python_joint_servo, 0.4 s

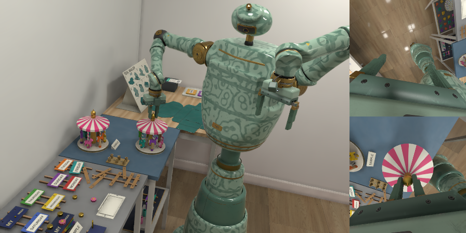R joints -1 93 -36 137 81 -73 0, 226 -369 191, 0 0 -100, -96 27 0, 24. L joints 9 140 0 125 161 -83 48, 300 350 502, 0 0 -100, 0 -100 0, 110. Torso joints 466. Base. Camera 1250 880 948, -62 -66 -42, -76 65 11
right.servo_j([-0.017, 1.629, -0.625, 2.400, 1.422, -1.272, -0.009])
right.gripper.move(0.024)
left.servo_j([0.159, 2.437, 0.008, 2.184, 2.810, -1.457, 0.833])
left.gripper.move(0.110)
torso.move(0.466)
base.move(0.000, 0.000, 0.000)

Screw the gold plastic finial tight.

right.servo_j([-0.017, 1.628, -0.625, 2.399, 1.422, -1.274, 0.000])
right.gripper.move(0.060)
